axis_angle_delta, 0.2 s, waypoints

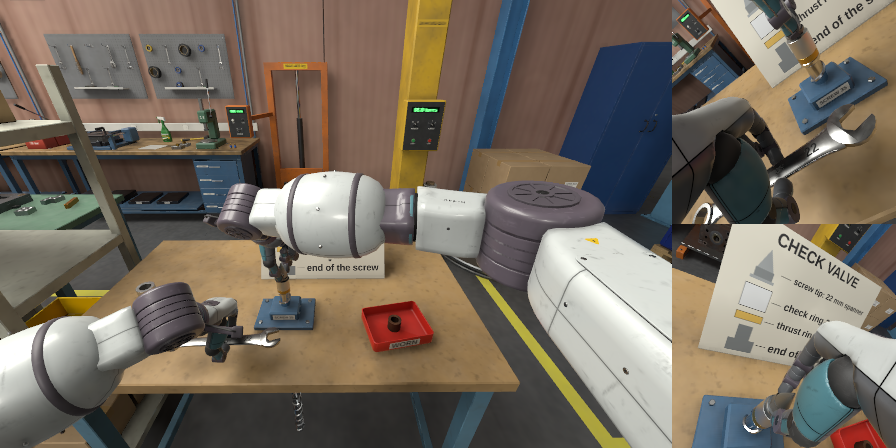R 746 230 159, -1 0 -100, 96 -27 -1, 7, tips 20 39 153, 24 77 154, 9 56 79. L 593 326 52, 1 6 -100, -98 -20 -2, 7, tips 25 -39 133, 26 -77 135, 9 -55 79. Base. Camera 215 12 591, 88 13 -47, 14 -99 0

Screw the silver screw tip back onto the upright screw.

right position: 0.0 0.1 0.0; rotation: -0.17 0.05 0.98 0.3; gripper: 0.0; thumb: 0.6 2.0 -0.6; index: 0.3 -1.8 -0.6; middle: 0.0 -0.1 0.1
left position: 0.0 0.1 0.1; rotation: -0.13 -0.20 -0.97 0.9; gripper: 0.0; thumb: 0.1 -0.9 -0.4; index: 0.2 1.0 -0.4; middle: 0.0 0.0 0.0
base: 0.0 0.0 0.0
